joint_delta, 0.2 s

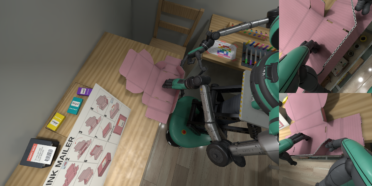R joints -25 61 -7 121 98 -35 34, 314 -145 868, -22 90 -37, 89 4 -45, 96, tips 15 -12 123, 24 108 123, 6 107 125, -10 40 66, -22 39 60. L joints 18 22 -53 118 4 -90 40, 350 22 815, -15 13 -98, -95 25 18, 96, tips -1 -3 123, 21 -130 106, 6 -122 109, -13 -131 105, -31 -124 85. Torso joints 303. Base. Camera 472 417 1570, 11 -36 -93, -93 -36 2

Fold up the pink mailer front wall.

R711507369474399380573500t500500500i501501500m500499500r500500501l500499500 L504492504475532486484498t500502499i500500500m503514508r500501501l500499499 B500500500
